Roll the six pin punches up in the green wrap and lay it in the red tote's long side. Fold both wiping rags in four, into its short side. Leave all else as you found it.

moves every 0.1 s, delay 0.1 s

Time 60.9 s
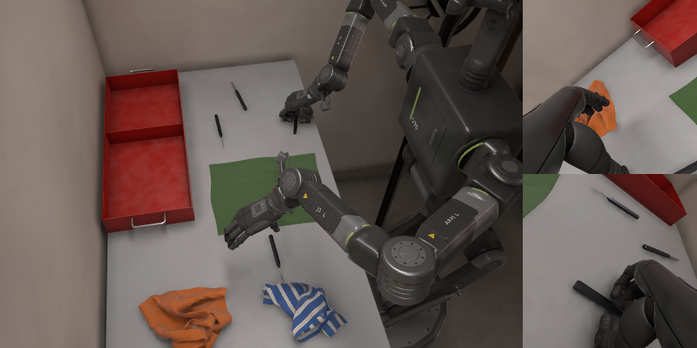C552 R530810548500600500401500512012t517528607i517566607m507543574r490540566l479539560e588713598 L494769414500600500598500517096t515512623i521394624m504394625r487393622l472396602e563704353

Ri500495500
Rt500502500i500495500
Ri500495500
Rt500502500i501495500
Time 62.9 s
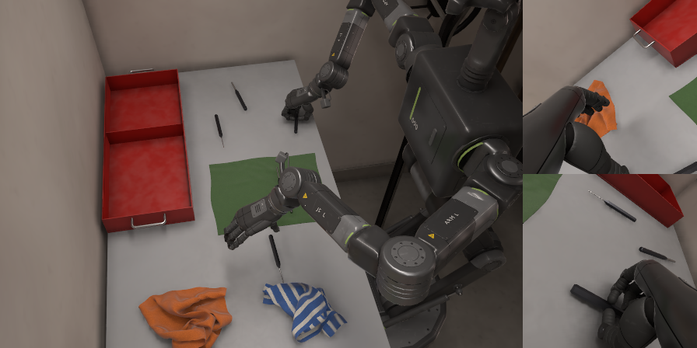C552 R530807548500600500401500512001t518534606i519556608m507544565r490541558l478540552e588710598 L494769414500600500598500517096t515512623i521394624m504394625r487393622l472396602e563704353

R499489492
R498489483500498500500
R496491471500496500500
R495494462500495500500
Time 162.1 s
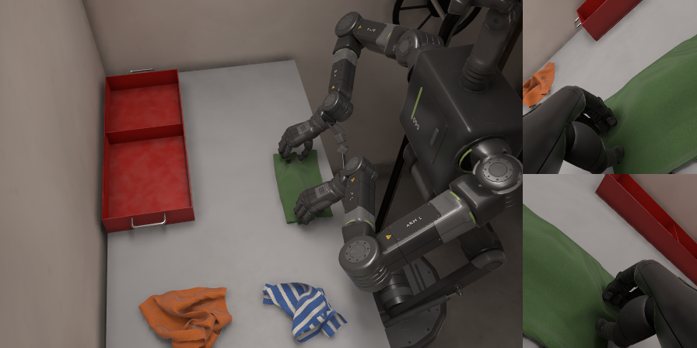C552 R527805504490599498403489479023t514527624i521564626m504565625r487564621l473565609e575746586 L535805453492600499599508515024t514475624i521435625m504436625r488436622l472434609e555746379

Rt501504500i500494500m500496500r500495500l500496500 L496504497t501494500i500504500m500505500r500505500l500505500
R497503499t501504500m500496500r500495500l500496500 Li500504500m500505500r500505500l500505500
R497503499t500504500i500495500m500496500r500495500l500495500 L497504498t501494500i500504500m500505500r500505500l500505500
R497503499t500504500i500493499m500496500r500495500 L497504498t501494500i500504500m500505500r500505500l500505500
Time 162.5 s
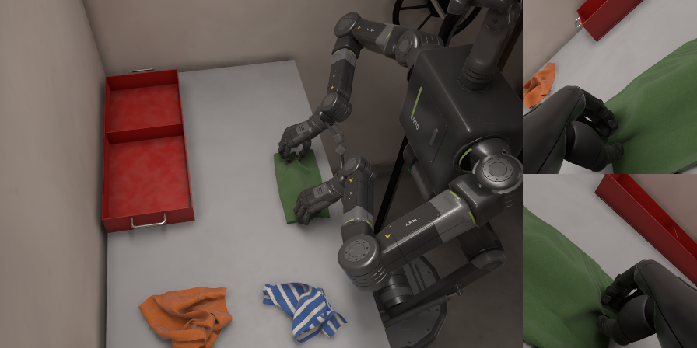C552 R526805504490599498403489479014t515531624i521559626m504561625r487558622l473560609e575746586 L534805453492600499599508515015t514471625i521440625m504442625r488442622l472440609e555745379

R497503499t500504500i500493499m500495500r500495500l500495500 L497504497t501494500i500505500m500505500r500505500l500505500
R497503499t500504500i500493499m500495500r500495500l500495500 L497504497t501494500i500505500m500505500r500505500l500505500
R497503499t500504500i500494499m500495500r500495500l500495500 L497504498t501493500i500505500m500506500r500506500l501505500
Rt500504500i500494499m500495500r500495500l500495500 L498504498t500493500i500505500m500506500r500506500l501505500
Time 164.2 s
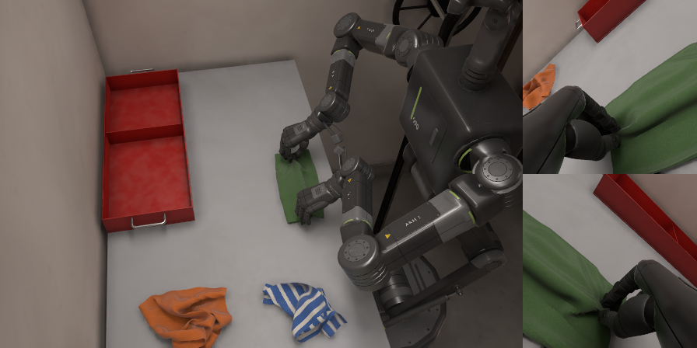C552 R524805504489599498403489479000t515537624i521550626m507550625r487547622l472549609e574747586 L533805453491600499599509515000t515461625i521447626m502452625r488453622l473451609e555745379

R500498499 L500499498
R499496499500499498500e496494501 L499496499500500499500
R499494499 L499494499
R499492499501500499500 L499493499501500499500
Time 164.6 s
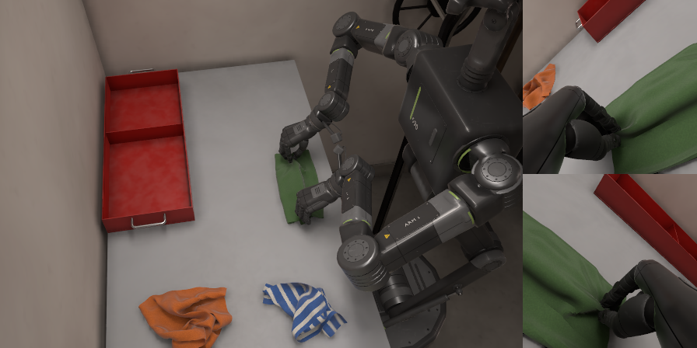C552 R524804504491600497403491478000t515537624i521550626m507550625r487547622l472549609e573745586 L532804452492600499599508515000t515461625i521447626m502452625r488453622l473451609e555745379

R499492499501500499500 L500493499
R499492499 L499493500500501499500
R498493499500500498500 L498493500500501499500
R498493499501499498500 L497493500500501499500
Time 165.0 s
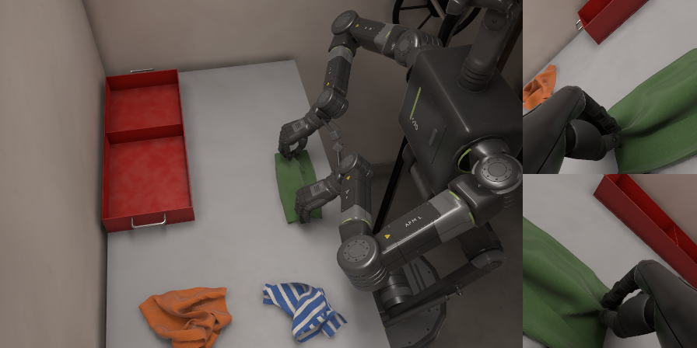C552 R523801504492600498403492478000t515537624i521550626m508550625r487547622l472549609e572744586 L532802453493600499599507514000t515460625i521447626m502452625r488453622l473451609e554743378

R498493499501499498500 L498493499500501498500
R498493498 L498493499
R498493498500500498500 L498493499501501499500e498492498
R498493498500499498500 L498493499501501499500
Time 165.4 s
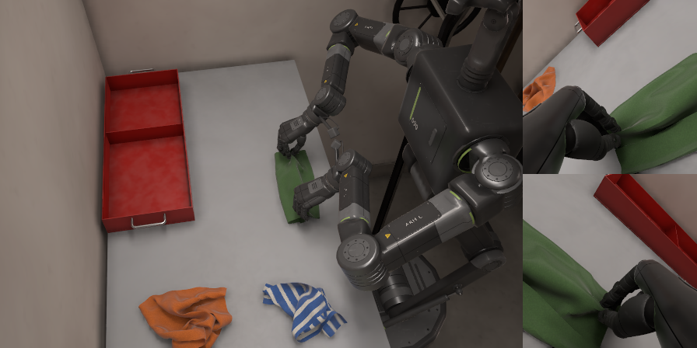C552 R522799503495600499403495477000t515537624i521550626m508550625r487547622l472549609e571743585 L531799453495600499599505513000t515460625i521447626m502452625r488453622l473451609e554741377

R498493499 L498494498500501499500
R499495499501500499500 L499496499500501499500
hold
Lt506457475
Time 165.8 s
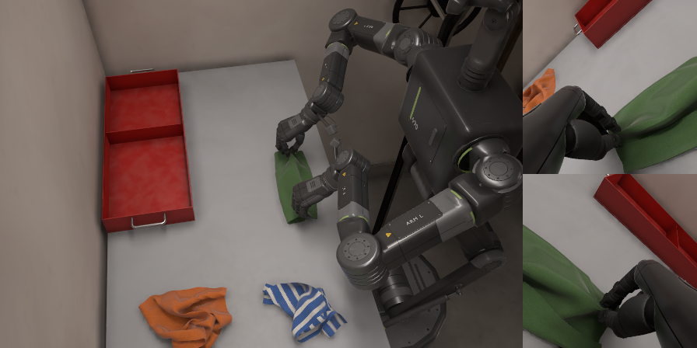C552 R522797503497600499403497477000t515538624i521550626m508550625r487547622l472549609e570743585 L530798453497600500599503511000t515460625i521447626m502452625r488453622l473451609e553739377

hold
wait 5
R499497499 L499496499
R497495499 L498494499
R496493499 L497493499500500499500
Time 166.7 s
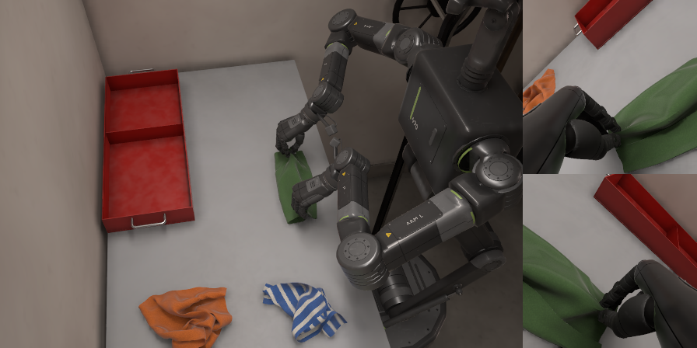C552 R521796503497600499403497477000t515538624i521550626m508550625r487547622l472549609e569743585 L530797453497600500599503511000t515460625i521447626m502452625r488453622l473451609e553739377

R497493498500500499500 L497494499
R497493498 L496493499
R497493498 L496493499500501500500
R497493498 L497493499500501499500
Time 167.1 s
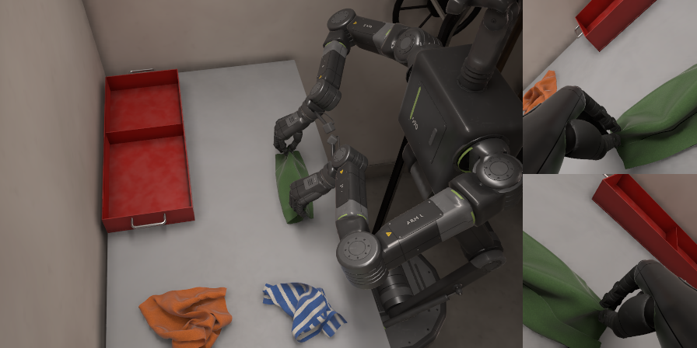C552 R520794503498600499403498477000t515538624i521550626m508550625r487547622l472549609e568742585 L528794453498600499599502511000t515460625i521447626m502452625r488453622l473451609e553737376

R497493498501500499500 L498493498
R497493498 L497493498
R498493498 L497493499
R498493498 L497493499501501499500
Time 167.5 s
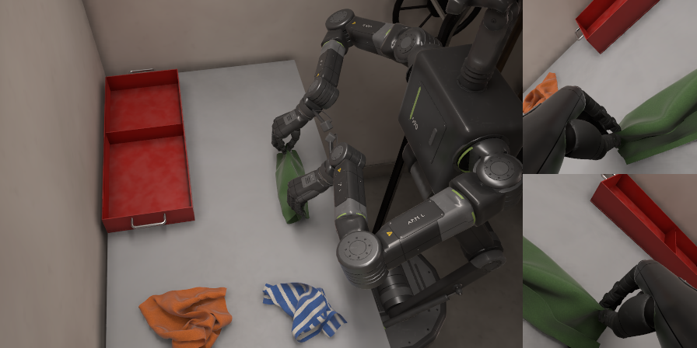C552 R518792502499600500403499477000t515538624i521550626m508550625r487547622l472549609e567742584 L527792452499600499599501510000t515460625i521447626m502452625r488453622l473451609e552736376

R498493499500500499500 L497492499
R497493499 L497493498
R497493499 L498493499
L499495499
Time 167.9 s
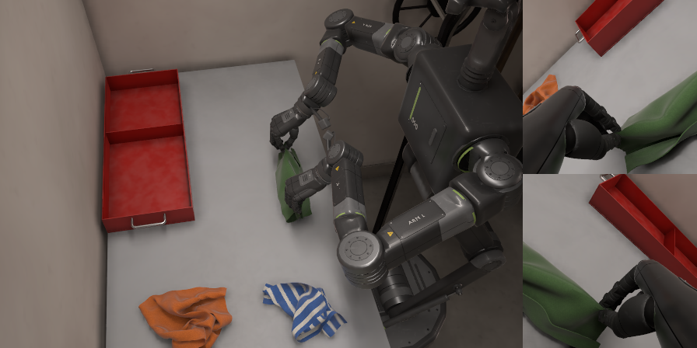C552 R517789502500600500403500477000t515538624i521550626m508550625r487547622l472549609e565741583 L525790452500600500600500510000t515460625i521447626m502452625r488453622l473451609e552734375

R500497499
hold
hold
hold
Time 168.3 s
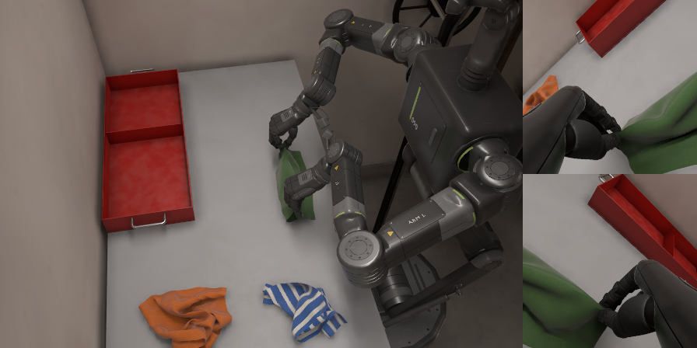C552 R517789502500600500403500477000t515538624i521550626m508550625r487547622l472549609e565741583 L525789452500600500600500510000t515460625i521447626m502452625r488453622l473451609e552734375

hold
R502499499
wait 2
R502498499
hold
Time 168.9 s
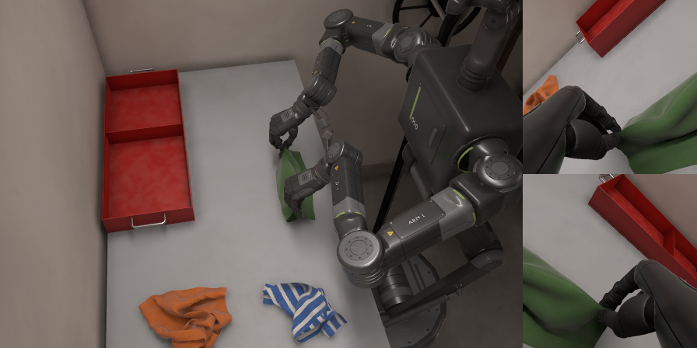C552 R517789502500600500403500477000t515538624i521550626m508550625r487547622l472549609e565741583 L525789452500600500600500510000t515460625i521447626m502452625r488453622l473451609e552734375

hold
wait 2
R501497499 L501496499
R501495499 L500494499
R500493499 L500493499
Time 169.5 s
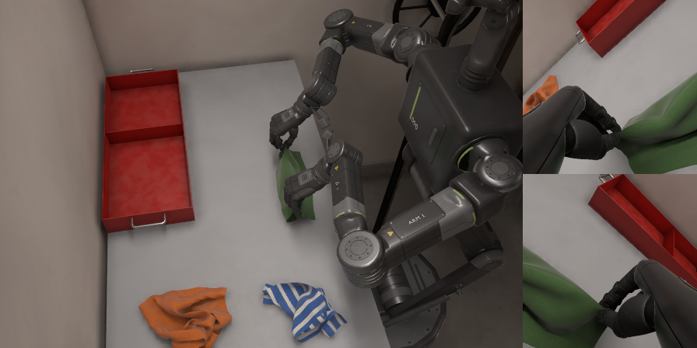C552 R517789502500600500403500477000t515538624i521550626m508550625r487547622l472549609e565741583 L525789452500600500600500510000t515460625i521447626m502452625r488453622l473451609e552734375

R500493499 L501494499
R500494500 L501493499
R501494499 L501493499
R501493499 L500493499
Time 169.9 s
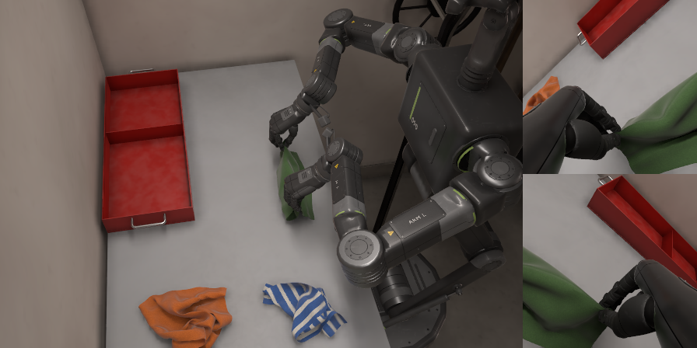C552 R517787502500600500403500477000t515538624i521550626m508550625r487547622l472549609e565741583 L525787452500600500600500510000t515460625i521447626m502452625r488453622l473451609e552733375

R501493499 L500494499e498494501
R500493499 L500493499
R500494499 L501493500
Ri497475487
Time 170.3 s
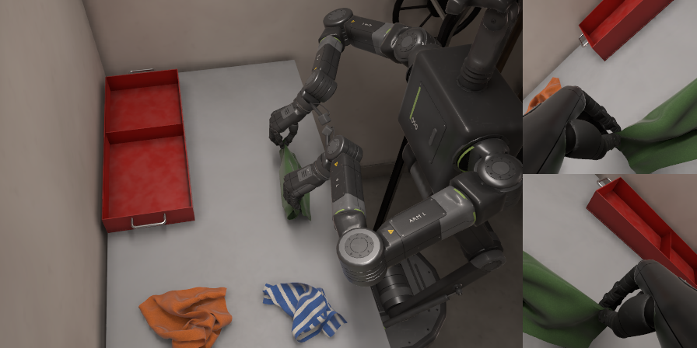C552 R517785502500600500403500477000t515538624i521550626m508550625r487547622l472549609e564740583 L524785452499600500600500510000t515460625i521447626m502452625r488453622l473451609e551731375

hold
hold
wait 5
R501496499 L501496499
R500494499 L500494499
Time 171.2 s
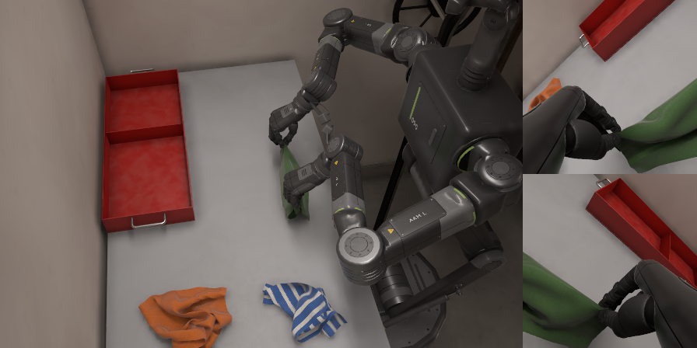C552 R516784502500600500403500477000t515538624i521550626m508550625r487547622l472549609e564740583 L524784453500600500600500510000t515460625i521447627m502452625r488453622l473451609e551731375

R500492499 L500493498
R500492500 L500493498
R500492499 L500493499
R500493499 L500493499
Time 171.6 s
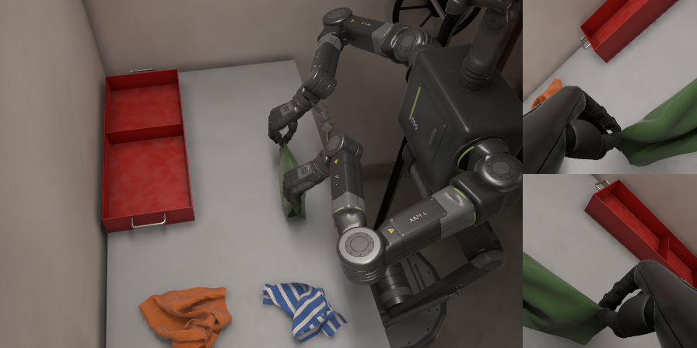C552 R516782502500600500403500477000t515538624i521550626m508550625r487547622l472549609e563739583 L524782452499600500600501510000t515460625i521447627m502452625r488453622l473451609e551730375

R500493499 L500493499
R500493499 L500493499
R500493499 L500493499
R500493499 L500493499
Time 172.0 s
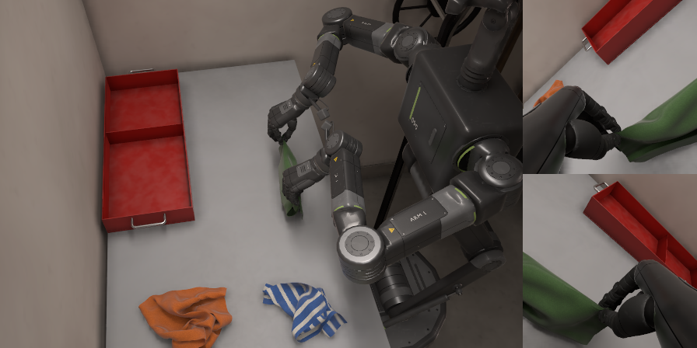C552 R515780501500600500403500477000t515538624i521550626m508550625r487547622l472549609e563739583 L523780452500600500600500510000t515460625i521447627m502452625r488453622l473451609e551729375

R500492499 L500492498
R500493499 L500493498
R501495499
L501497499
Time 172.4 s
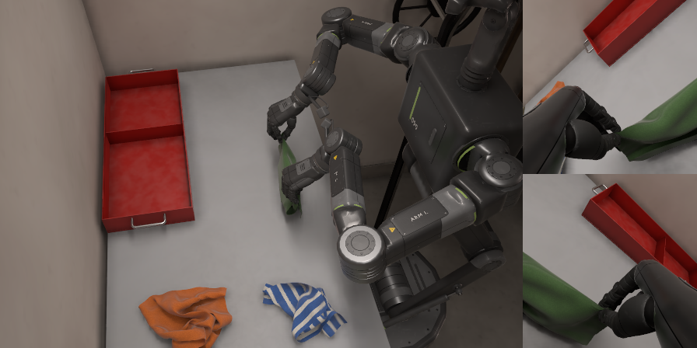C552 R515778501500600500403500477000t515538624i521550626m508550625r487547622l472549609e562738583 L523778452500600500600500510000t515460625i521447626m502452625r488453622l473451609e551728375

hold
hold
hold
hold
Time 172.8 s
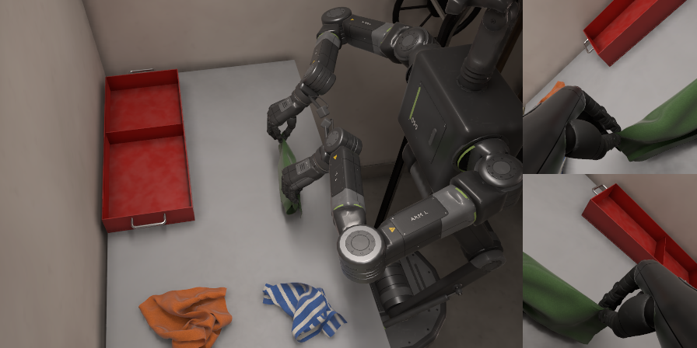C552 R515778501500600500403500477000t515538624i521550626m508550625r487547622l472549609e562738583 L523778452500600500600500510000t515460625i521447627m502452625r488453622l473451609e551728375

hold
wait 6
R498493499 L498494498
R494489498 L495489498
R492486497 L492486497
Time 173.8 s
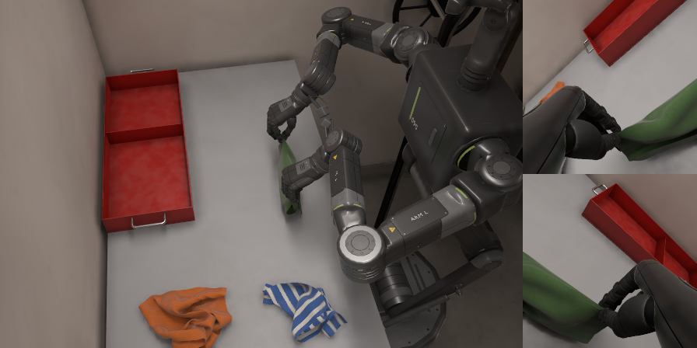C552 R514777501500600500403500477000t515538624i521550626m508550625r487547622l472549609e561738582 L522777452500600500600500510000t515460625i521447626m502452625r488453622l473451609e551727375

R492487497 L492486497
R493486498 L493487497
R493486498 L493486497500500500500e498488500
R493487498e493494497 L493487497
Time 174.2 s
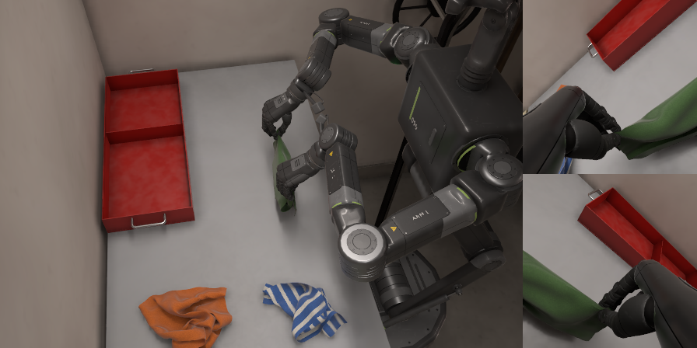C552 R511772501500600500403500477000t515538624i521550626m508550625r487547622l472549609e558737581 L518773451500600500600500510000t515460625i521447627m502452625r488453622l473451609e550724374

R492487497 L492487497
R491488497 L491488497
R491489497 L490489497
R490490497 L490490497
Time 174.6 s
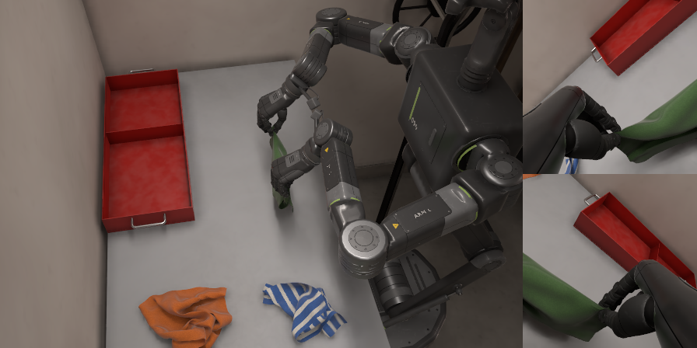C552 R507768500500600500403500477000t515538624i521550626m508550625r487547622l472549609e555736579 L514768451500600500600500510000t515460625i521447627m502452625r488453622l473451609e550721374

R489490497 L490490497
R487490496 L488490496
R485490496 L485490495
R483491495 L482491495
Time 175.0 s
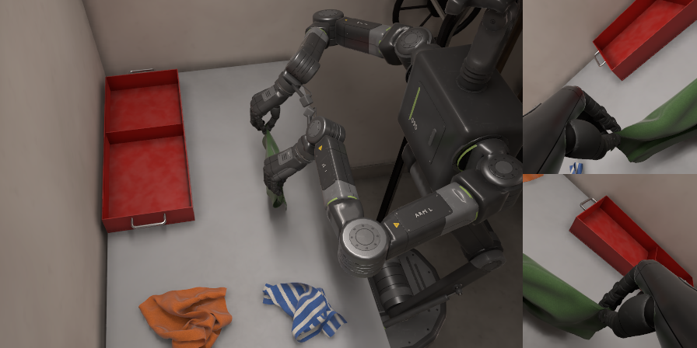C552 R501765499500600500403500477000t515538624i521550626m508550625r487547622l472549609e552736576 L509765450500600500600500510000t515460625i521447627m502452625r488453622l473451609e550719374

R480491495 L480491494
R478491495500500500500 L479492495
R478492495 L479492494
R478493495 L479493494
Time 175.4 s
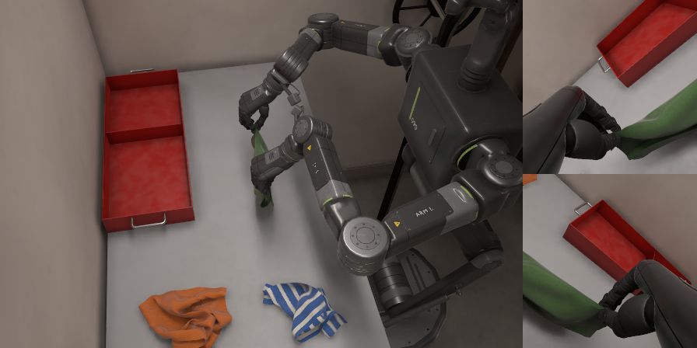C552 R493762497500600500403500477000t515538624i521550626m508550625r487547622l472549609e547736572 L501763448500600500600500510000t515460625i521447627m502452625r488453622l473451609e549718374

R479494495 L478494494e498493503
R479494494 L478494494e498495504
R479494495 L478494494e498495504
R478494494 L479494494
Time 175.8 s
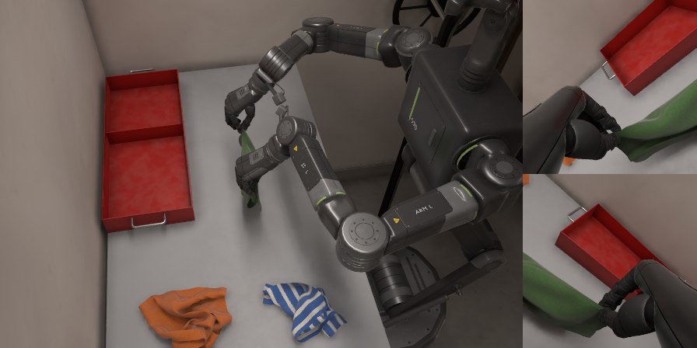C552 R483761496501600500403501477000t515538624i521550626m508550625r487547622l472549609e543736567 L491761446500600500600500510000t515460625i521447627m502452625r488453622l473451609e549716376

R478495495 L479495494
R478494495 L479494495
R479494495 L478494494
R479494495 L478494494
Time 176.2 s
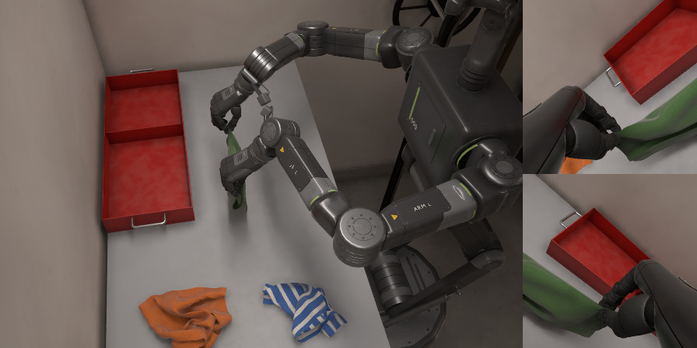C552 R474759494500600500403500477000t515538624i521550626m508550625r487547622l472549609e539735561 L482760445500600500600500510000t515460625i521447627m502452625r488453622l473451609e547715379

R479495494 L479494494
R479494494 L479494495
R479494495 L479494494
R479494495e490491486 L479494494
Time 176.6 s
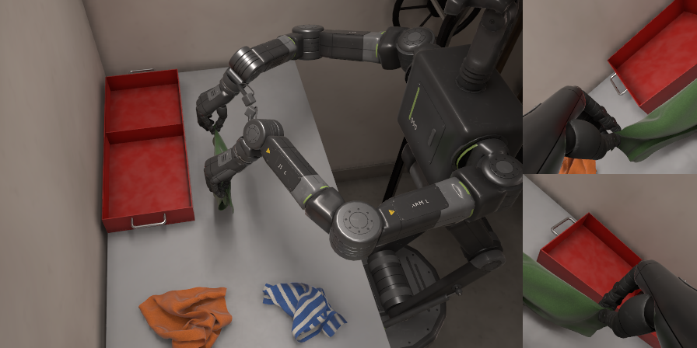C552 R465758492501600500403501477000t515538624i521550626m508550625r487547622l472549609e535734555 L472758443500600500600500510000t515460625i521447627m502452625r488453622l473451609e546715383

R480494495e491492486 L480494494
R488495496 L488495497
R496497498
hold
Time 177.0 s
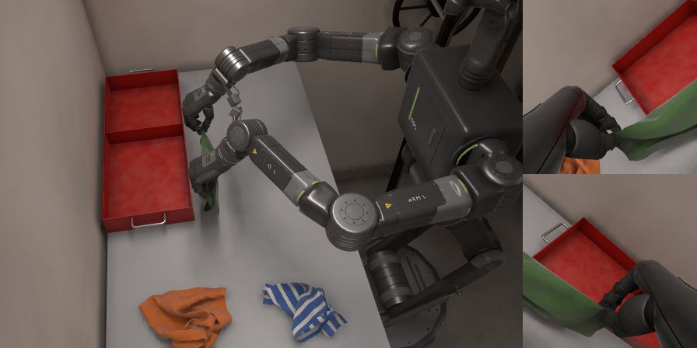C552 R457757491501600500403501477000t515538624i521550626m508550625r487547622l472549609e533732552 L465757442500600500600500510000t515460625i521447627m502452625r488453622l473451609e545714386

hold
hold
hold
hold
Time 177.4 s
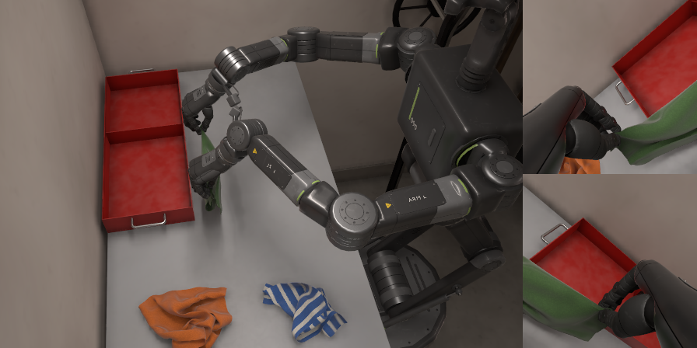C552 R457757491500600500403500477000t515538624i521550626m508550625r487547622l472549609e533732552 L465757442500600500600500510000t515460625i521447627m502452625r488453622l473451609e545714386

L501498499
hold
hold
hold
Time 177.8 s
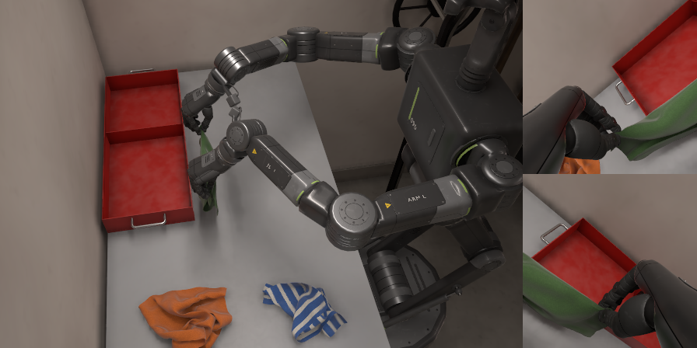C552 R457757491500600500403500477000t515538624i521550626m508550625r487547622l472549609e533732552 L465757442500600500600500510000t515460625i521447627m502452625r488453622l473451609e545714386

hold
hold
hold
hold
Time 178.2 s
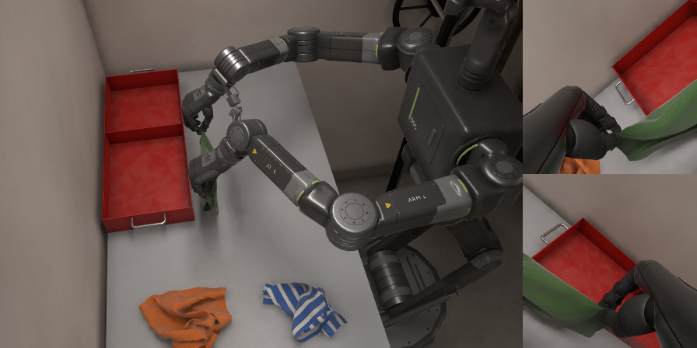C552 R457757491500600500403500477000t515538624i521550626m508550625r487547622l472549609e533732552 L465757442500600500600500510000t515460625i521447627m502452625r488453622l473451609e545714386

hold
hold
hold
hold
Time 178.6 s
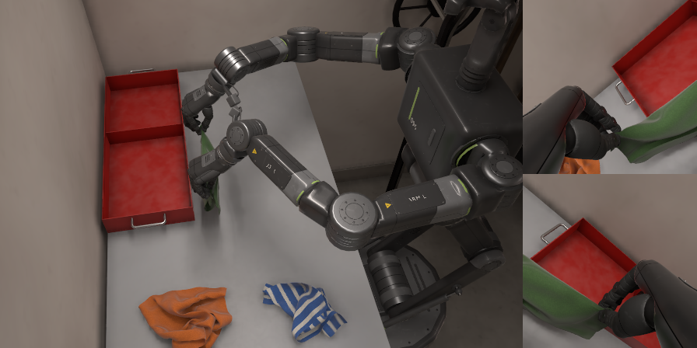C552 R457757491500600500403500477000t515538624i521550626m508550625r487547622l472549609e533732552 L465757442500600500600500510000t515460625i521447627m502452625r488453622l473451609e545714386

hold
hold
B503497500
B512490500
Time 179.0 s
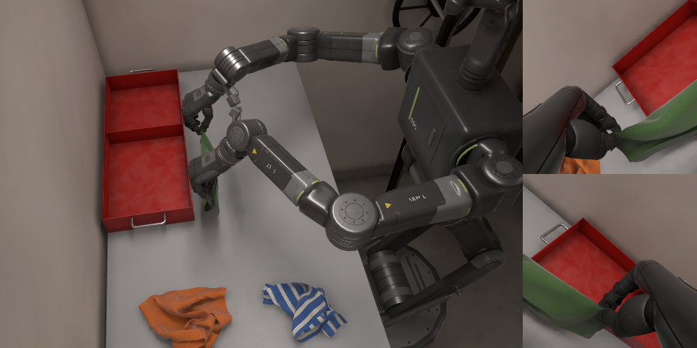C552 R457757491500600500403500477000t515538624i521550626m508550625r487547622l472549609e532732552 L465757442500600500600500510000t515460625i521447627m502452625r488453622l473451609e545714386

B524480500
B535471500
B543465500
B547462500
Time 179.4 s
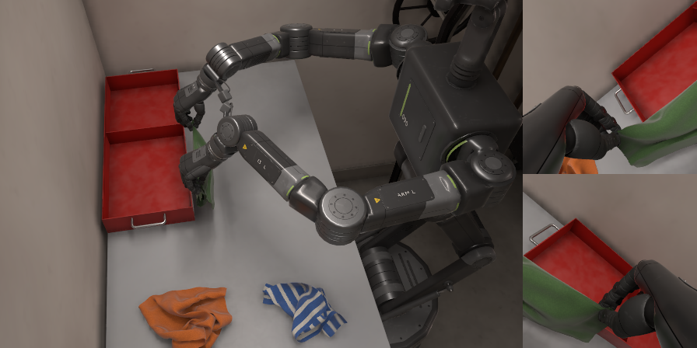C552 R446756497500600500403500477000t515538624i521550626m508550625r487547622l472549609e518732560 L454757448499600500600501510000t515460625i521447627m502452625r488453622l473451609e530714395

B547462500
B541466500
B534472500
B523481500
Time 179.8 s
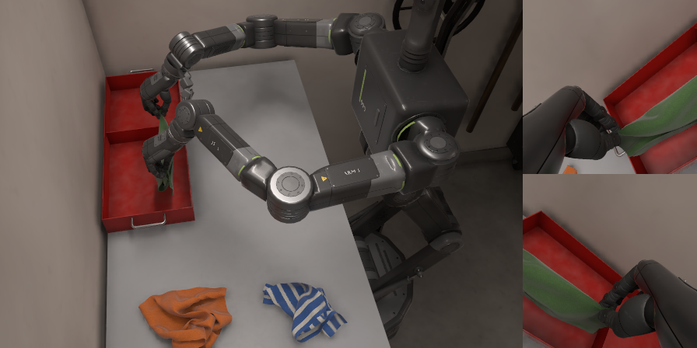C552 R423758510501600500403501477000t515538624i521550626m508550625r487547622l472549609e498732572 L431758461500600500600500510000t515460625i521447627m502452625r488453622l473451609e510714405

B511491500
hold
hold
hold
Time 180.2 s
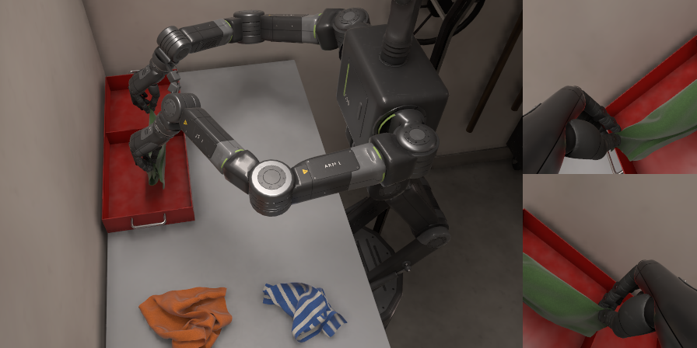C552 R420757512500600500403500477000t515538624i521550626m508550625r487547622l472549609e495732573 L428757463500600500600500510000t515460625i521447627m502452625r488453622l473451609e507714406

hold
hold
R499499501
hold
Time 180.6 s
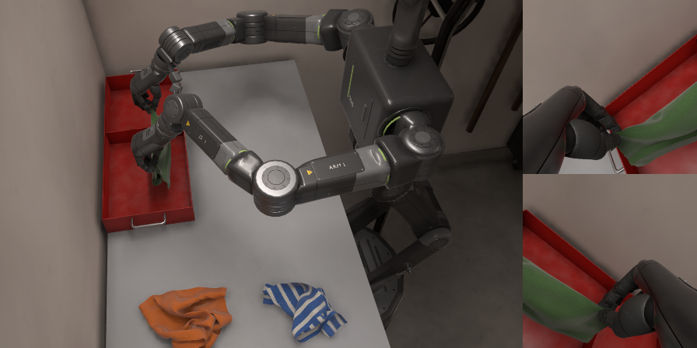C552 R419757512500600500403500477000t515538624i521550626m508550625r487547622l472549609e495732573 L427757463500600500600500510000t515460625i521447627m502452625r488453622l473451609e507714407

hold
R503498498 L503498498
hold
R501499500 L501499500
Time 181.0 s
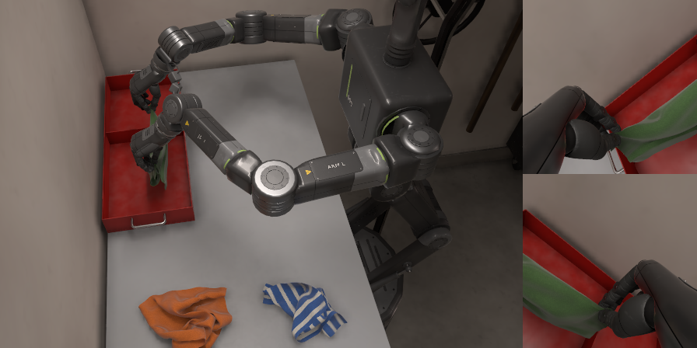C552 R420757512500600500403500477000t515538624i521550626m508550625r487547622l472549609e495732573 L427757463500600500600500510000t515460625i521447627m502452625r488453622l473451609e507714407

hold
hold
hold
hold
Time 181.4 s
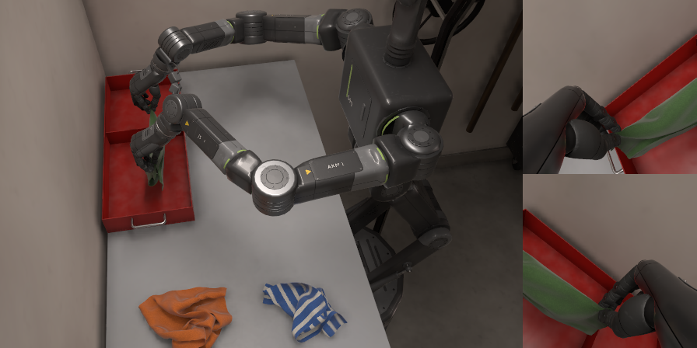C552 R419757512500600500403500477000t515538624i521550626m508550625r487547622l472549609e495732573 L427758463500600500600500510000t515460625i521447627m502452625r488453622l473451609e507714407

R501498499 L501498499
R494501498500500502500 L495501498500500502500
R487505497499500503500 L487505497500500504500
R483508497499500504500 L483508495499500504500
